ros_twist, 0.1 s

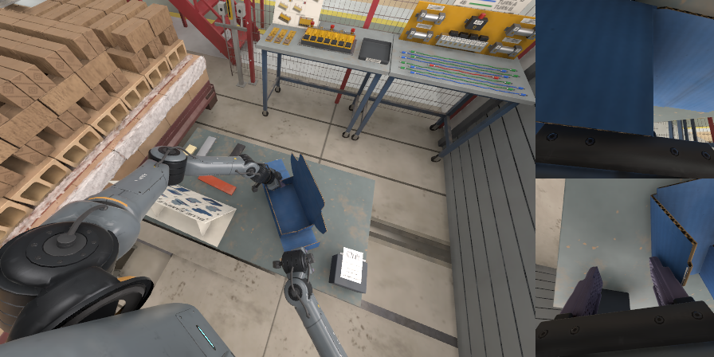R 365 -34 43, 31 -21 -93, 54 84 -2, 64. L 580 275 24, 47 -29 -83, 53 85 0, 6. Base. Head 41 62. Camera 209 43 892, 35 31 -88, 66 -75 0

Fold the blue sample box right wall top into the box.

right_twist: {linear: {x: 0.039, y: 0.055, z: 0.131}, angular: {x: 0.09, y: -0.02, z: 0.05}}
right_gripper: {position: 0.064}
left_twist: {linear: {x: 0.000, y: 0.000, z: 0.000}, angular: {x: 0.00, y: 0.00, z: 0.00}}
left_gripper: {position: 0.000}
cmd_vel: {linear: {x: 0.000, y: 0.000}, angular: {z: 0.00}}
head: {pan: 0.00, tilt: 0.00}
